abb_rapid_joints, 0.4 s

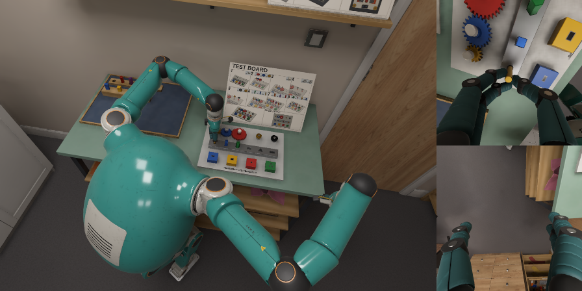R joints 104 141 -69 109 115 -99 -30, 272 -555 1013, 0 0 -100, 89 46 0, 126, tips 0 -75 146, 12 74 147, -12 74 147. L joints 122 44 -77 116 -85 88 -37, 400 5 883, 7 2 -100, -71 -70 -6, 0, tips 0 10 145, 12 -11 147, -12 -2 144. Torso joints 372. Base. Camera -219 -424 1824, 50 33 -80, 60 -80 5
T_ROB_R: MoveAbsJ [104.4,140.6,-69.5,108.8,115.3,-98.6,-29.9], vmax, fine, tool0;
T_ROB_R: g_MoveTo 126.1;
T_ROB_R: Set_thumb [0.0,-74.9,145.6];
T_ROB_R: Set_index [11.5,73.7,146.7];
T_ROB_R: Set_middle [-11.5,73.7,146.7];
T_ROB_L: MoveAbsJ [121.8,43.9,-76.6,116.2,-84.5,88.5,-36.6], vmax, fine, tool0;
T_ROB_L: g_MoveTo 0.0;
T_ROB_L: Set_thumb [0.0,10.3,144.8];
T_ROB_L: Set_index [11.5,-11.0,147.3];
T_ROB_L: Set_middle [-11.5,-1.8,143.9];
Set_torso [372.2];
Set_base [0.0,0.0,0.0];

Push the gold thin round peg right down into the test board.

T_ROB_R: Set_index [11.5,73.6,146.8];
T_ROB_R: Set_middle [-11.5,73.6,146.8];
T_ROB_L: MoveAbsJ [120.9,43.7,-77.3,116.6,-85.9,87.8,-36.2], vmax, fine, tool0;
T_ROB_L: g_MoveTo 0.1;
T_ROB_L: Set_thumb [0.0,3.7,142.0];
T_ROB_L: Set_index [11.5,0.8,142.4];
T_ROB_L: Set_middle [-11.5,-1.3,143.6];
